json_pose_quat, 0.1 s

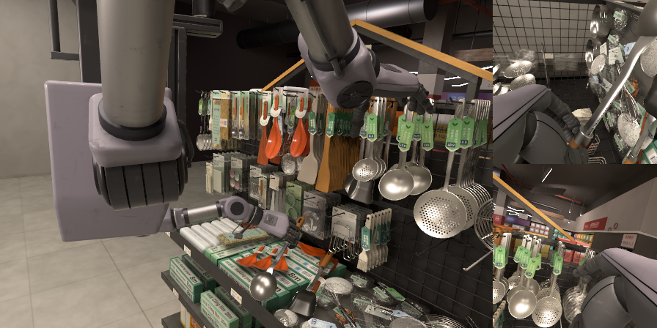R 467 -173 688, 48 41 -78, 87 -10 48, 96, tips 15 -12 123, 26 105 124, 5 106 125, -16 106 122, -40 102 103. L 522 241 242, 75 30 -59, -47 87 -15, 14, tips 16 -32 124, 22 -60 125, 5 -61 125, -12 -55 122, -30 -56 109. Base. Camera 36 -646 709, 33 92 -21, 95 -32 5
{"right": {"position": [0.467, -0.173, 0.688], "rotation": [0.026, 0.662, 0.671, 0.333], "gripper": 0.096, "thumb": [0.015, -0.012, 0.123], "index": [0.026, 0.105, 0.124], "middle": [0.005, 0.106, 0.125], "ring": [-0.016, 0.106, 0.122], "little": [-0.040, 0.102, 0.103]}, "left": {"position": [0.522, 0.241, 0.242], "rotation": [0.449, -0.250, 0.857, 0.044], "gripper": 0.014, "thumb": [0.016, -0.032, 0.124], "index": [0.022, -0.060, 0.125], "middle": [0.005, -0.061, 0.125], "ring": [-0.012, -0.055, 0.122], "little": [-0.030, -0.056, 0.109]}, "base": [0.000, 0.000, 0.000]}

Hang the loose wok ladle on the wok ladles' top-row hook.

{"left": {"position": [0.514, 0.233, 0.279], "rotation": [0.513, -0.208, 0.831, 0.049], "gripper": 0.000, "thumb": [0.019, -0.063, 0.109], "index": [0.020, -0.041, 0.117], "middle": [0.005, -0.051, 0.121], "ring": [-0.012, -0.051, 0.120]}}
